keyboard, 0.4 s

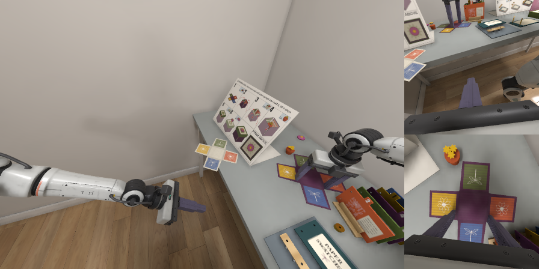R 463 520 300, 4 100 9, 93 0 -37, 97. L -1 558 206, 79 62 5, 7 -1 -100, 0. Base. Camera 1314, 0 65 76, 100 0 0

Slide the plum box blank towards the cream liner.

R> a14 s15 q10
